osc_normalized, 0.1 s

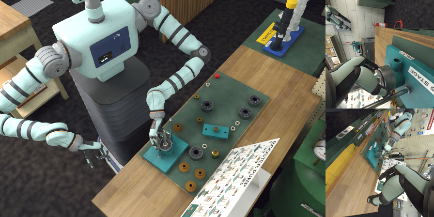R 398 -308 163, 55 -14 -82, 26 97 1, 34, tips 12 7 105, 13 72 106, 5 37 63. L 462 -46 84, 67 14 -73, -20 98 0, 38, tips 13 -6 105, 13 -75 105, 5 -38 53. Base. Camera 949 -385 1144, -48 35 -80, 64 76 -5

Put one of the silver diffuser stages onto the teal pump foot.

[0.001, 0.054, -0.005, 0.000, -0.006, 0.014, 0.14, 0.000, 0.000, 0.000, 0.000, 0.000, 0.000, 0.000, 0.000, 0.000, -0.026, -0.006, 0.011, 0.000, 0.000, 0.000, -0.05, 0.000, 0.000, 0.000, 0.000, 0.000, 0.000, 0.000, 0.000, 0.000, 0.000, 0.000, 0.000]
